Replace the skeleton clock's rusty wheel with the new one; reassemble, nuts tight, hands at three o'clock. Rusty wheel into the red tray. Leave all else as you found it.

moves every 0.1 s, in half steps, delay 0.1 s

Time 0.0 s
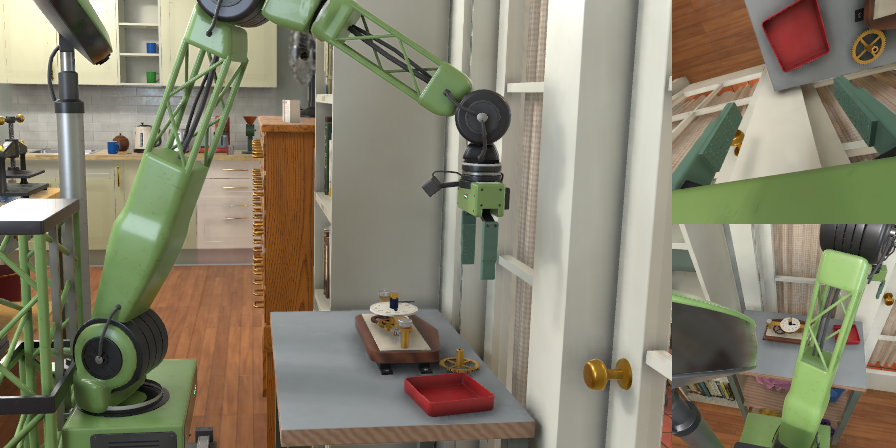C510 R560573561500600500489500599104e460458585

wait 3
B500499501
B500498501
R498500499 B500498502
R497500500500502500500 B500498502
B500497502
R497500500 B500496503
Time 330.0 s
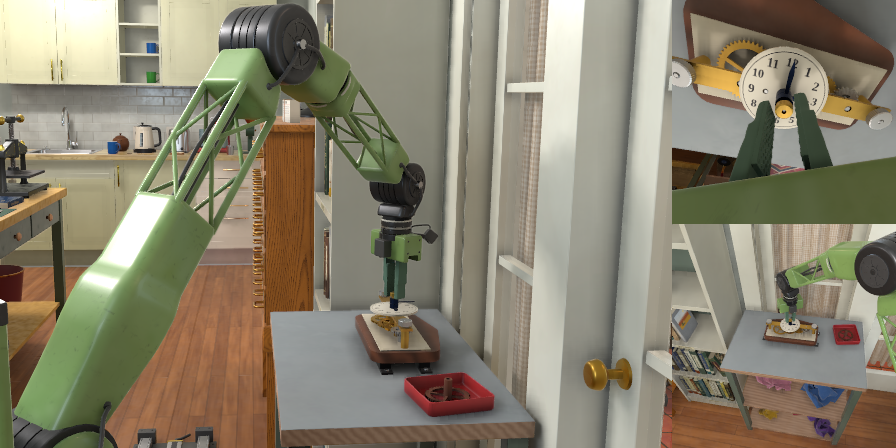C510 R533609640500600500561500420022e474483562

R500500500500576500500
R500500500500580500500
R500500500500580500500
R500500500500578500500
R500500500500578500500
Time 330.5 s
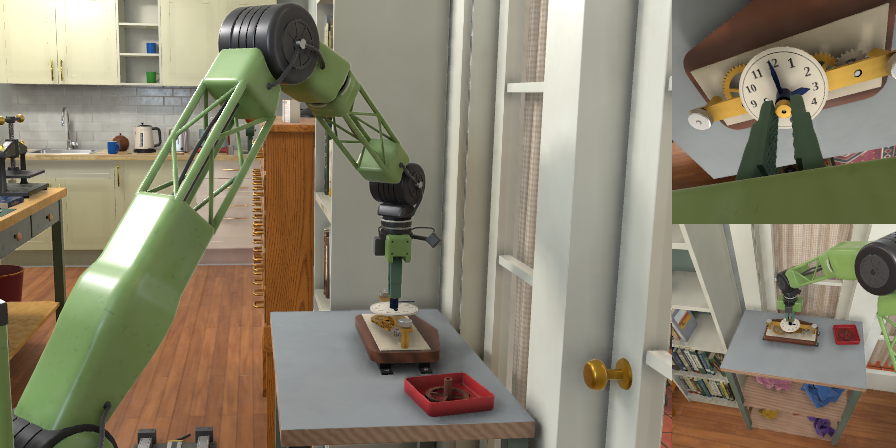C510 R533609640500600500499500400015e474483562

R500500500500578500500
R500500500500578500500
R500500500500578500500
R500500500500578500500
R500500500500578500500
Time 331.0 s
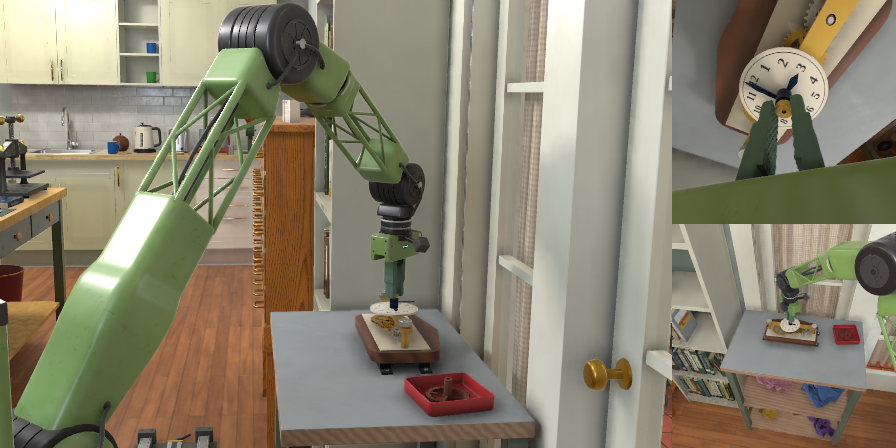C510 R533609640500600500431500428015e474483562

R500500500500580500500
R500500500500580500500
R500500500500578500500
R500500500500578500500
R500500500500578500500
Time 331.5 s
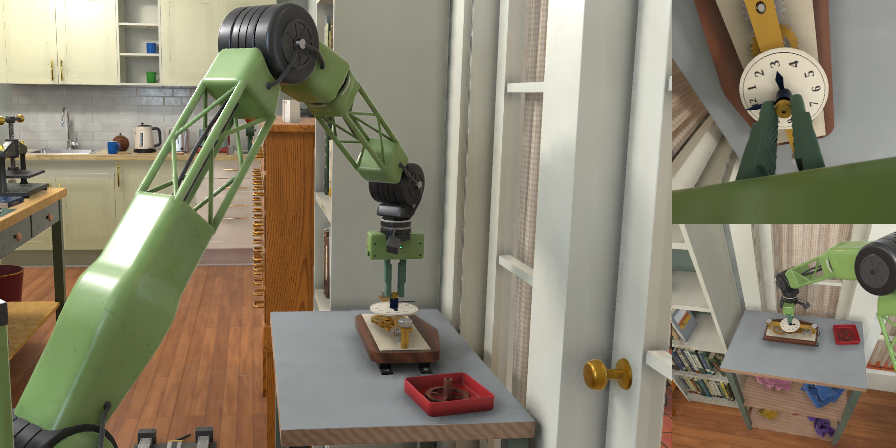C510 R533609640500600500400500495015e474483562

R500500500500578500500
R500500500500578500500
R500500500500578500500
R500500500500578500500
R500500500500578500500
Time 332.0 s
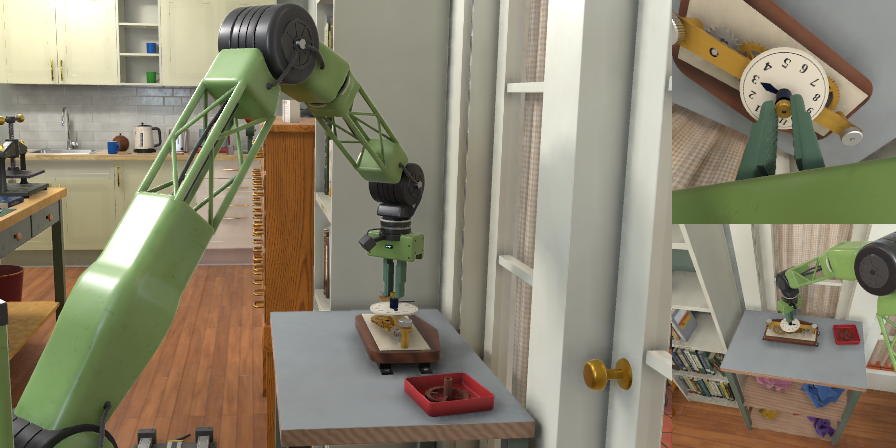C510 R533609640500600500424500565015e474483562

R500500500500580500500
R500500500500580500500
R500500500500578500500
R500500500500578500500
R500500500500578500500
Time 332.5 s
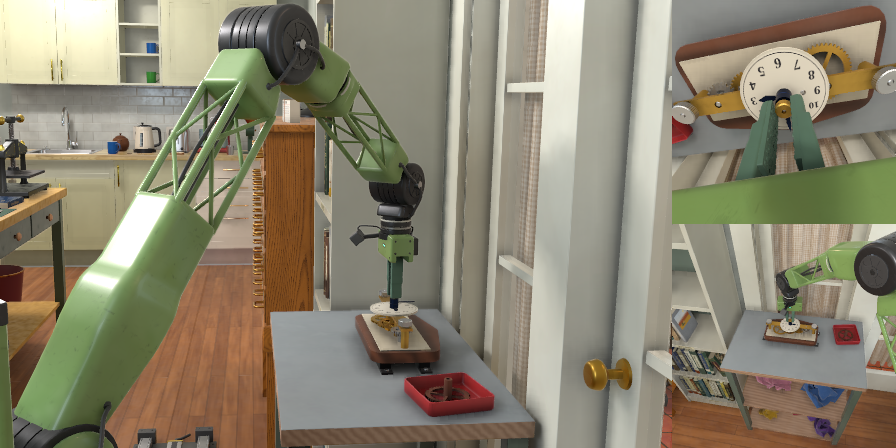C510 R533609640500600500489500599015e474483562

R500500500500578500500
R500500500500578500500
R500500500500578500500
R500500500501578498500
R500500500501580498500
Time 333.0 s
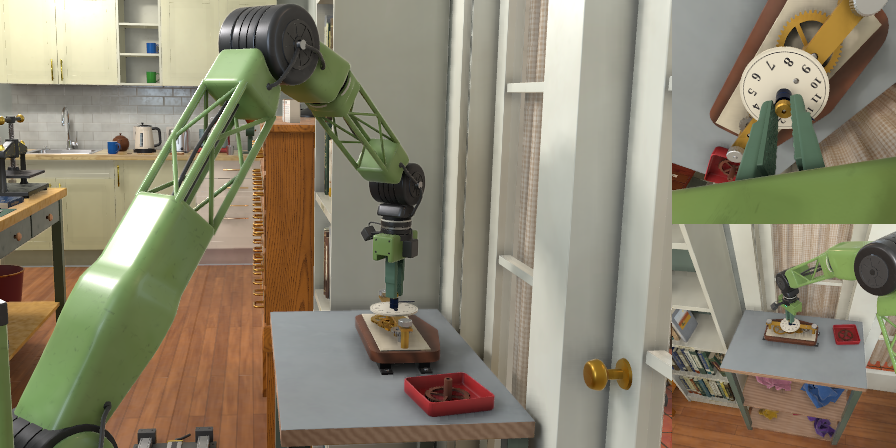C510 R533609640500600500560500580015e474483562

R500500500500580500500
R500500500500578500500
R500500500500578500500
R500500500500578500500
R500500500500578500500
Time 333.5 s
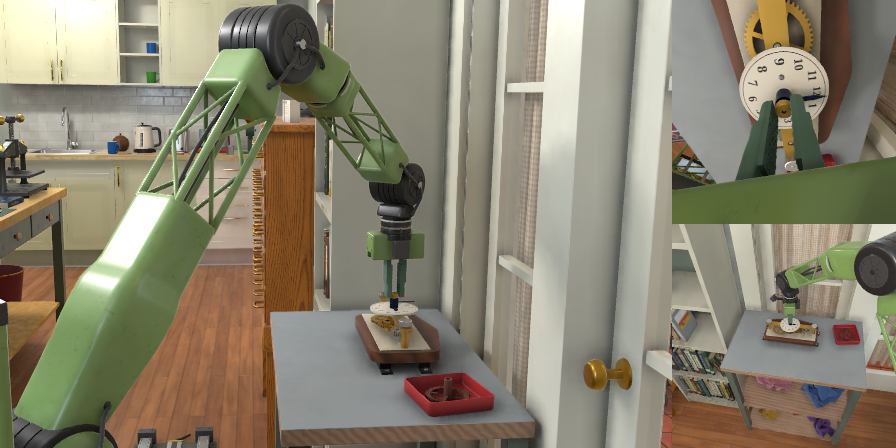C510 R533609640500600500599500517015e474483562

R500500500500578500500
R500500500500568500500
R500500500500538500500
R500500500500512500500
hold
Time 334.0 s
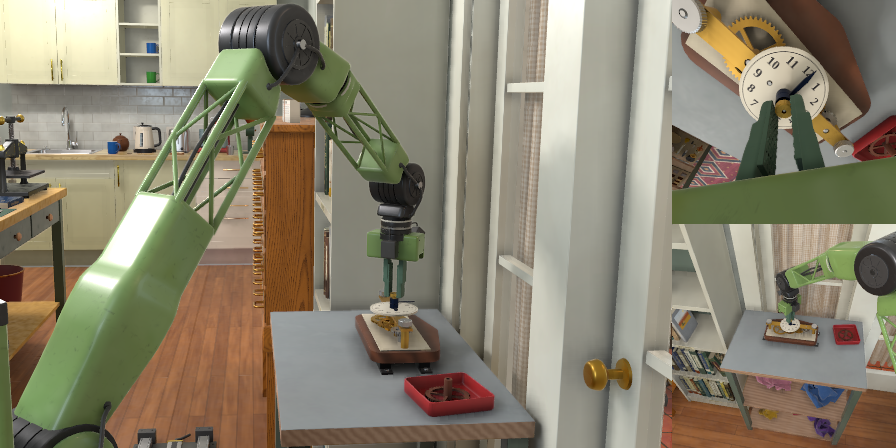C510 R533609640500600500590500457015e474483562

hold
R500500500500484500510
R500500500500466500507
R500500500500446500500
R500500500500428500500
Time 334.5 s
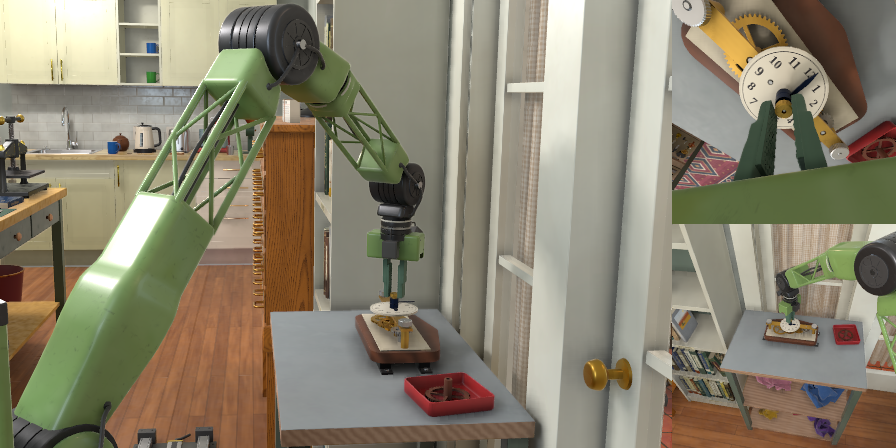C510 R533609640500600500595500467022e474483562

R500500500500422500500
R500500500500422500500
R500500500500420500500
R500500500500420500500
R500500500500422500500
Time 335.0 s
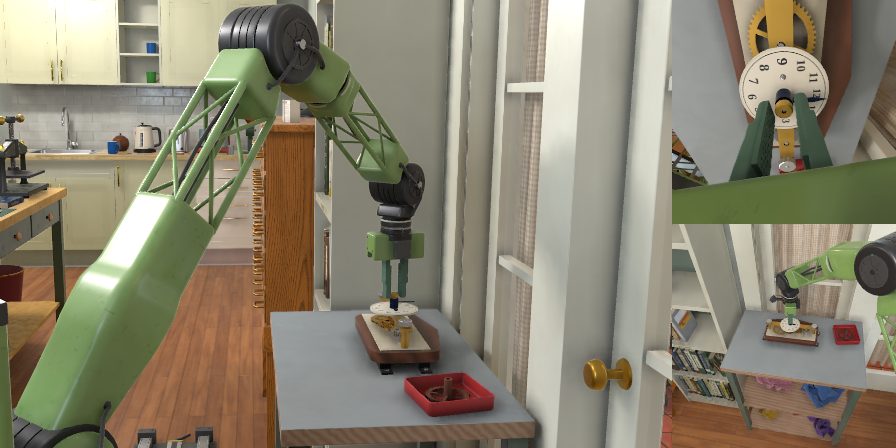C510 R533609640500600500592500539023e474483562

R500500500500422500500
R500500500500420500500
R500500500500420500500
R500500500500422500500
R500500500500422500500
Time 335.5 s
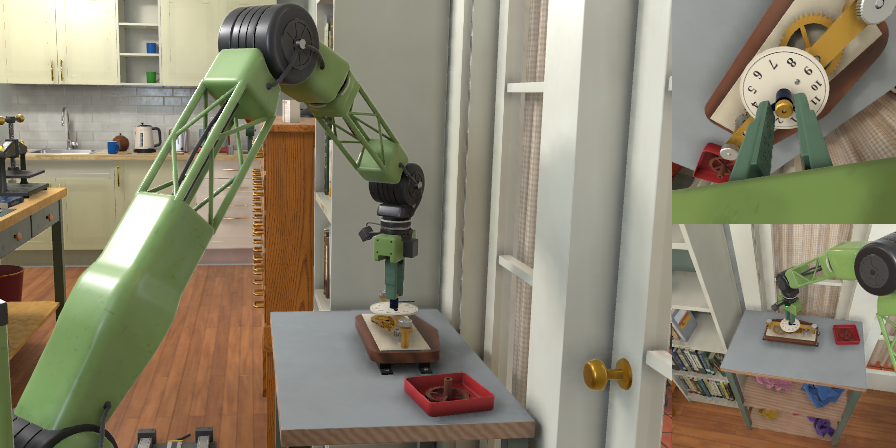C510 R533609640500600500540500592023e474483562

R500500500500420500500
R500500500500420500500
R500500500500422500500
R500500500500422500500
R500500500500420500500
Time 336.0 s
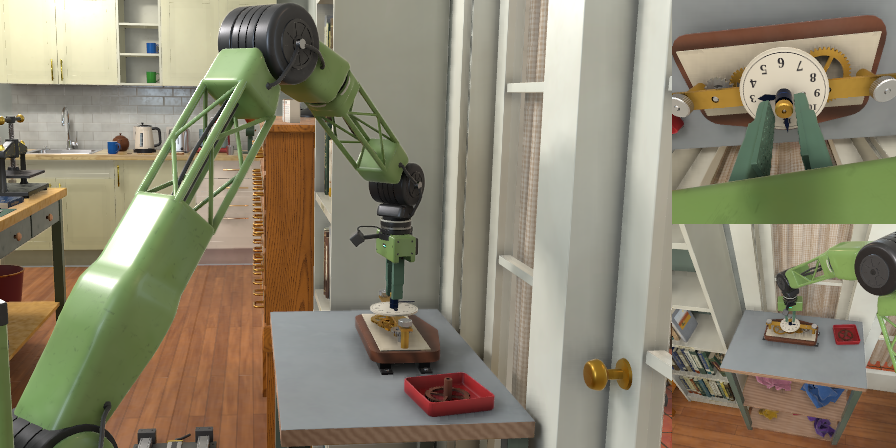C510 R533609640500600500466500594023e474483562

R500500500500420500500
R500500500500422500500
R500500500500422500500
R500500500500420500500
R500500500498420499500
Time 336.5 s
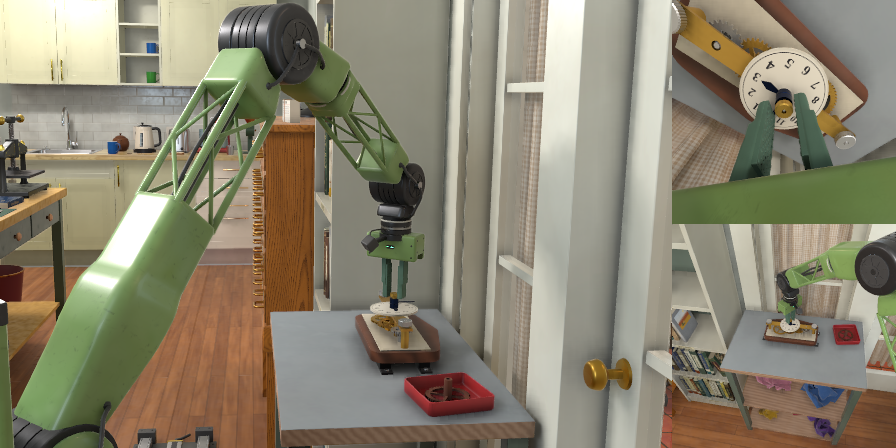C510 R533609640500600500410500544023e474483562

R500500500498422499500
R500500500500422500500
R500500500500420500500
R500500500500420500500
R500500500500422500500
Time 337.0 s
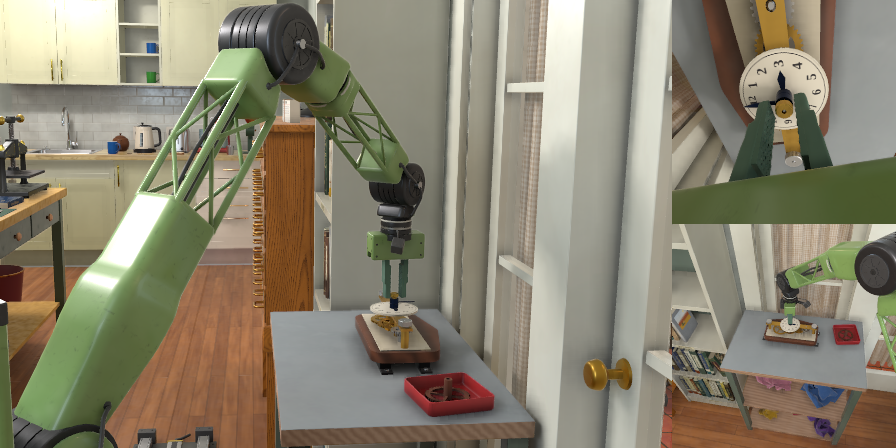C510 R533609640500600500405500470023e474483562

R500500500500422500500
R500500500500420500500
R500500500500420500500
R500500500500422500500
R500500500500422500500
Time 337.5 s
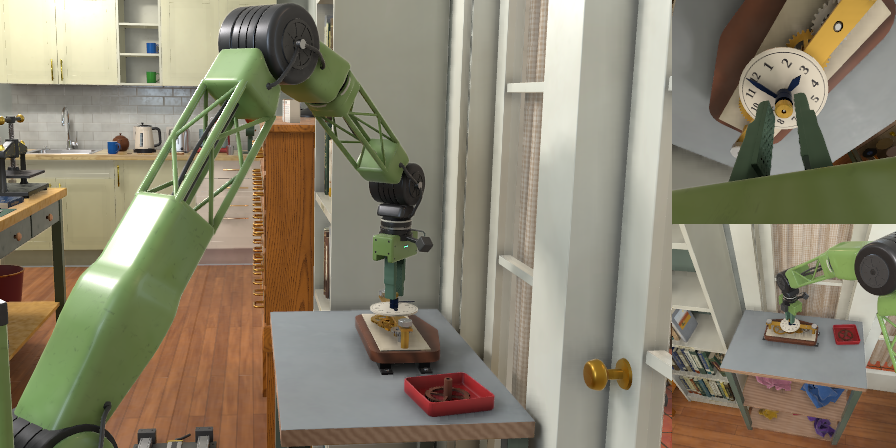C510 R533609640500600500452500412023e474483562

R500500500500422500500
R500500500500420500500
R500500500500420500500
R500500500500422500500
R500500500500422500500
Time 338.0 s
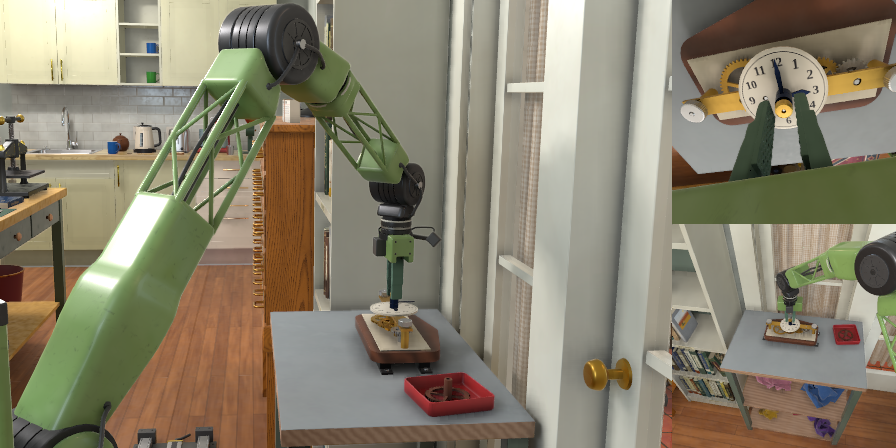C510 R533609640500600500526500403023e474483562

R500500500500440500483
R500500500500500500500
R500500500500556500500
R500500500500578500500
R500500500500580500500
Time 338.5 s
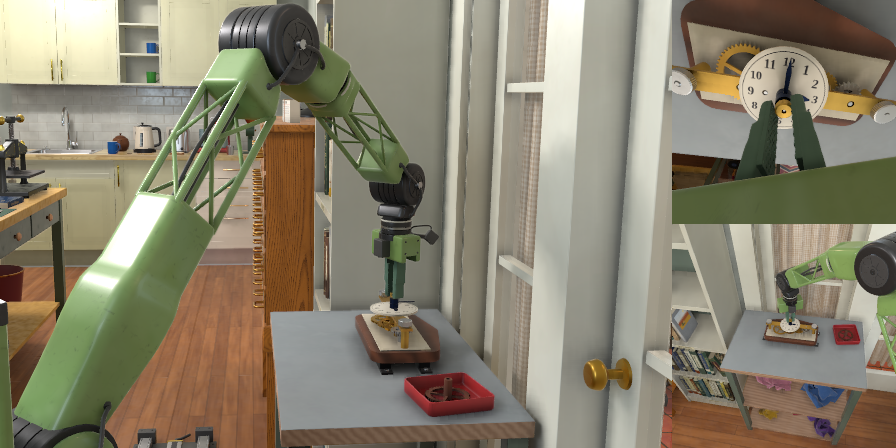C510 R533610640500600500544500410016e474483562

R500500500500578500500
R500500500500578500500
R500500500500578500500
R500500500500578500500
R500500500500580500500
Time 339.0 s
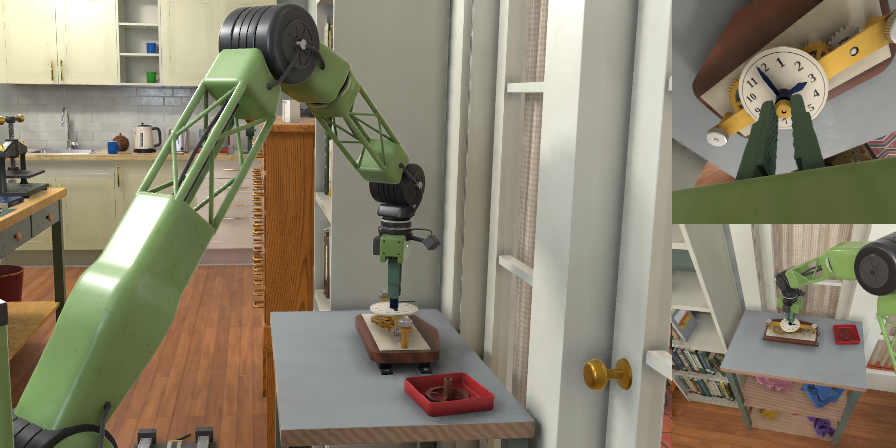C510 R533610640500600500470500405015e474483562

R500500500500580500500
R500500500500578500500
R500500500500578500500
R500500500500578500500
R500500500500578500500
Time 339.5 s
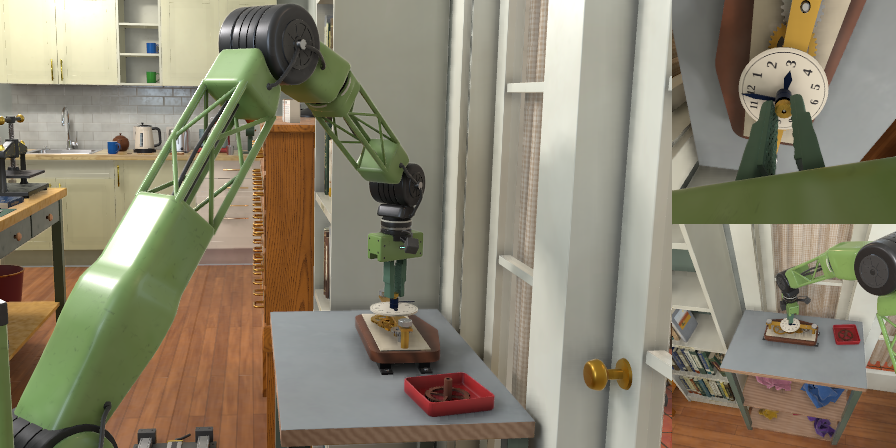C510 R533610640500600500413500451015e474483562

R500500500500578500500
R500500500500578500500
R500500500500578500500
R500500500500578500500
R500500500500580500500
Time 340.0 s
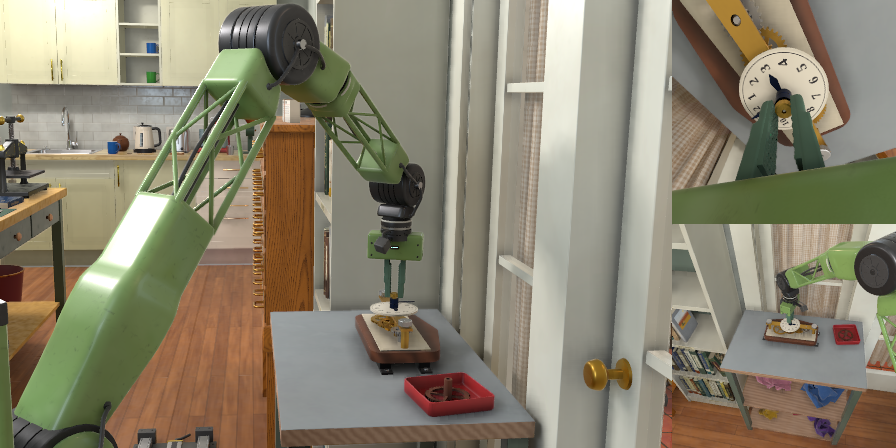C510 R533610640500600500403500524015e474483562

R500500500500580500500
R500500500500578500500
R500500500500578500500
R500500500500578500500
R500500500500578500500
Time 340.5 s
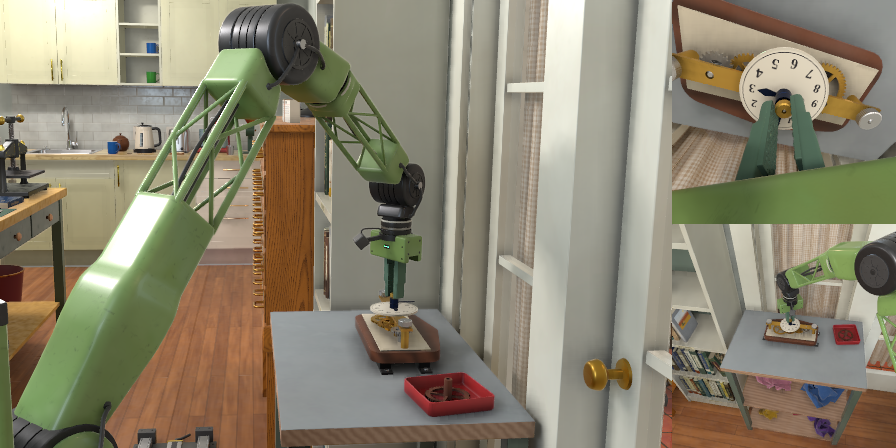C510 R533610640500600500446500584015e474483562

R500500500500578500500
R500500500500578500500
R500500500500578500500
R500500500500578500500
R500500500500580500500
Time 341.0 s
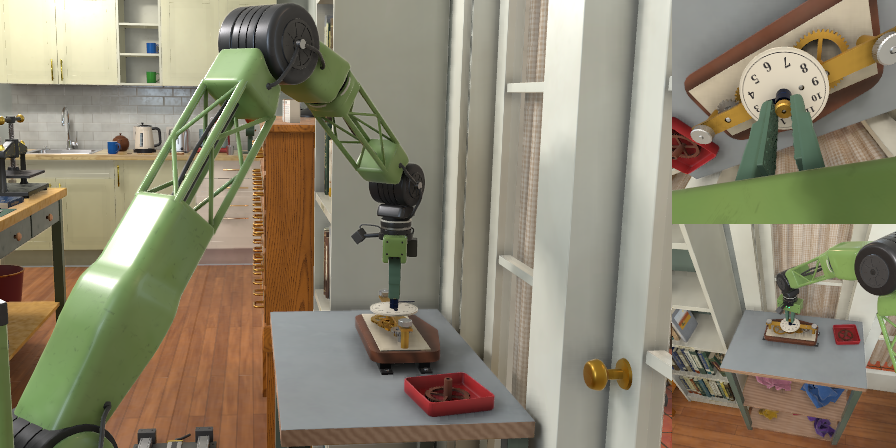C510 R533610640500600500518500598015e474483562

R500500500500580500500
R500500500500578500500
R500500500500578500500
R500500500500578500500
R500500500500578500500
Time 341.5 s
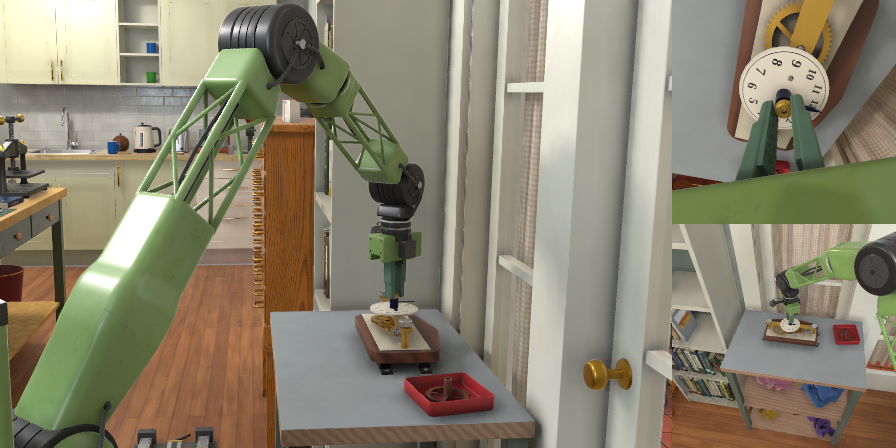C510 R533610640500600500581500559015e474483562

R500500500500578500500
R500500500500578500500
R500500500500578500500
R500500500500580500500
R500500500500570500500
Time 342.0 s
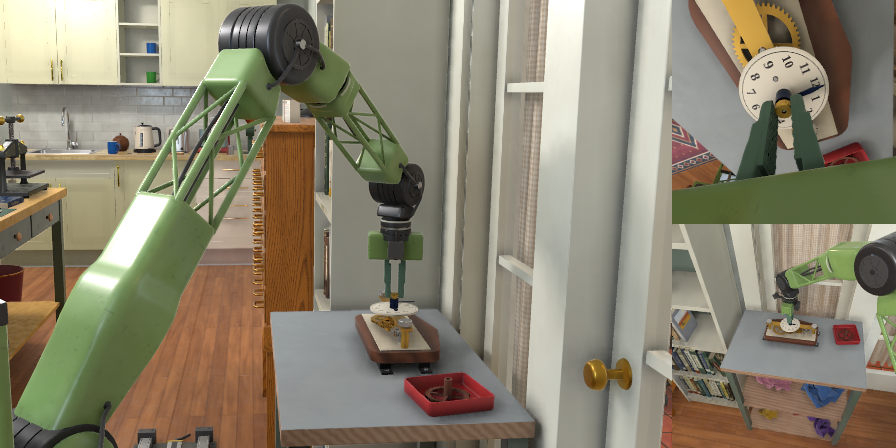C510 R533610640500600500599500487015e474483562

R500500500500538500500
hold
hold
R500500500500484500510
R500500500500466500507
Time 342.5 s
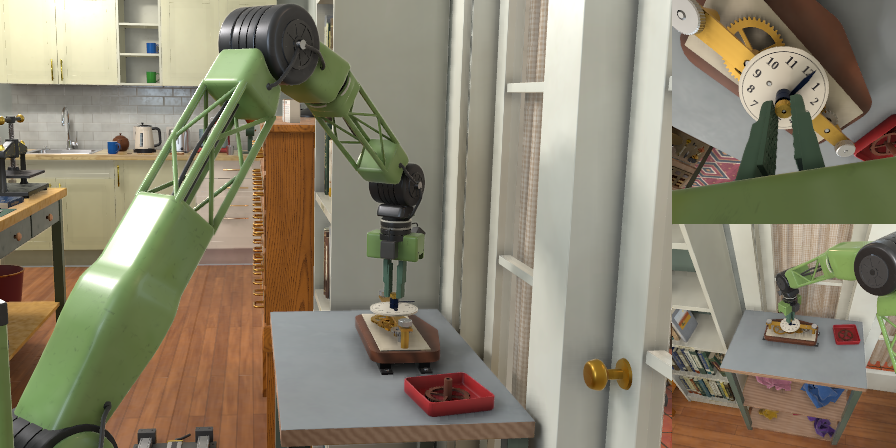C510 R533610640500600500590500456015e474483562

R500500500500446500500
R500498500500428500500
R500500500500420500500
R500500500500420500500
R500500500500420500500
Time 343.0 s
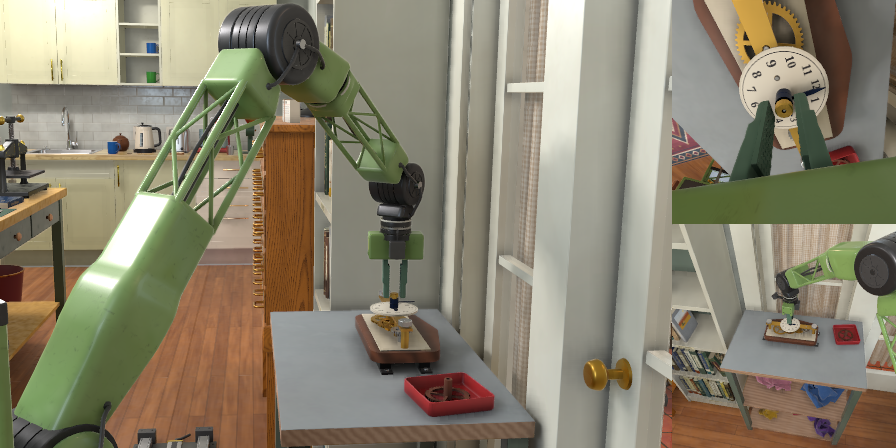C510 R533610640500600500599500510023e474483562

R500500500500420500500
R500500500500420500500
R500500500500420500500
R500500500500420500500
R500500500500420500500
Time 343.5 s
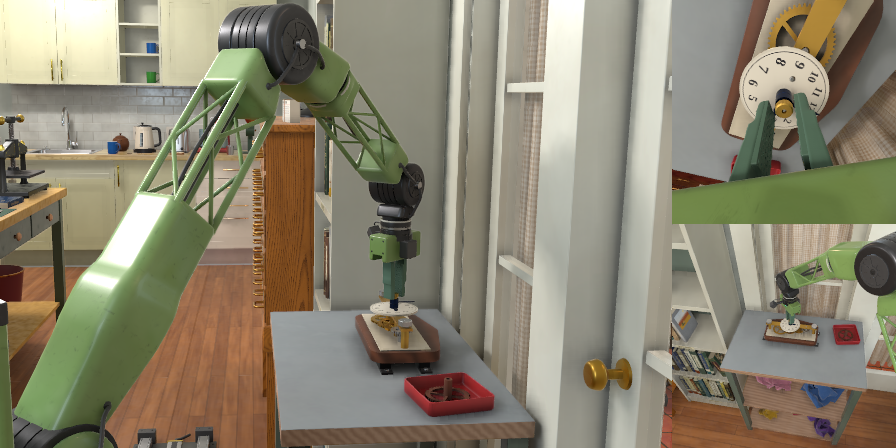C510 R533610640500600500564500577023e474483562

R500500500500420500500
R500500500500420500500
R500500500500418500500
R500500500500418500500
R500500500500420500500
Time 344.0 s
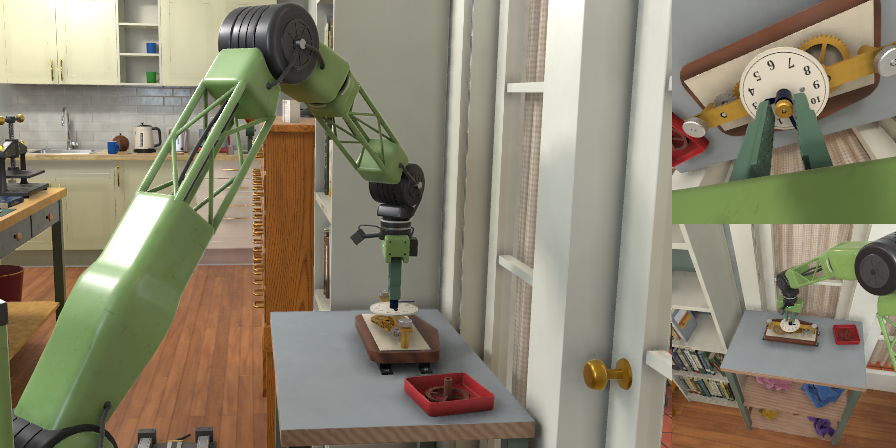C510 R533610640500600500492500600023e474483562

R500500500500420500500
R500500500500420500500
R500500500498420499500
R500500500498420499500
R500500500500420500500
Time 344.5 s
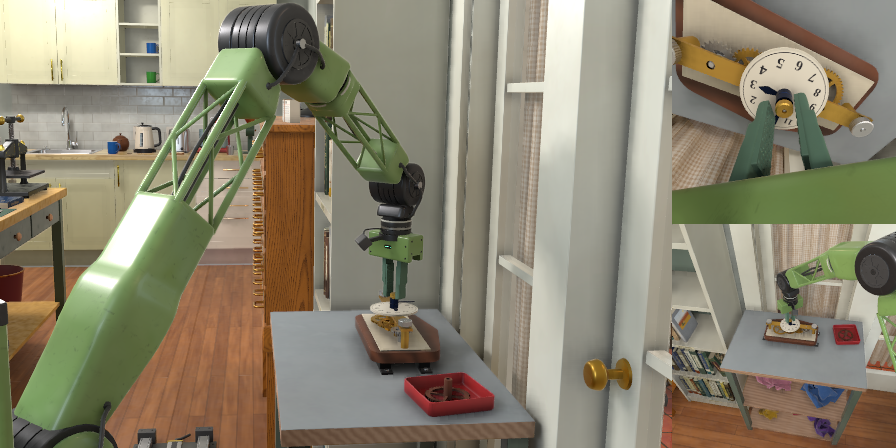C510 R533610640500600500425500566023e474483562

R500500500500420500500
R500500500500420500500
R500500500500420500500
R500500500500420500500
R500500500500420500500
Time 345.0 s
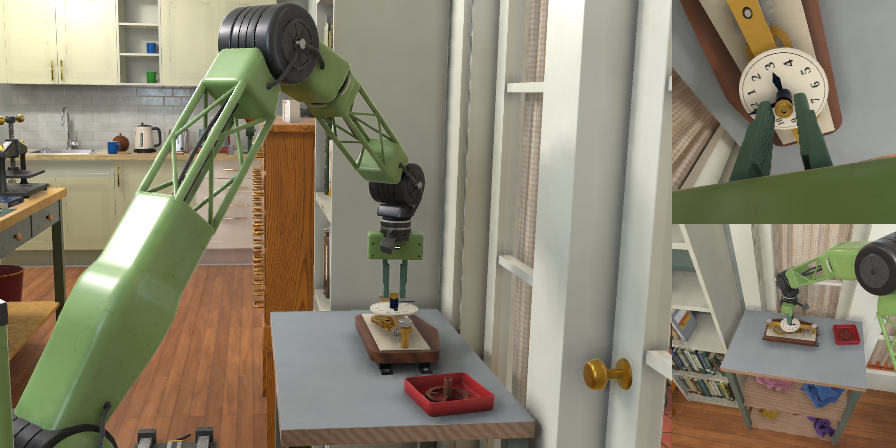C510 R533610640500600500400500494023e474483562

R500500500500420500500
R500500500500420500500
R500500500500420500500
R500500500500450500483
R500500500500514500500
